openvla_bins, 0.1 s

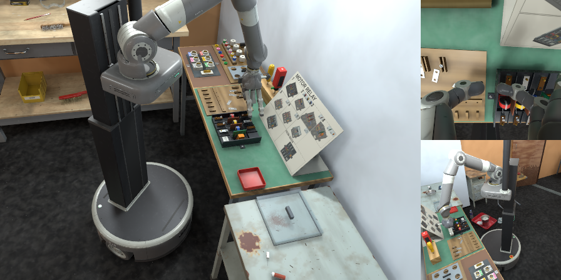R 189 -199 1601, -7 71 70, 26 69 -68, 22, tips 0 -24 158, 30 124 157, 0 21 160, -30 124 157. Base. Camera 1081, 9 -69 -72

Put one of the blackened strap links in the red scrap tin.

131 145 112 130 128 128 36 128 128 128 128 128 128 128 128 128 128 128 128 128 128 128
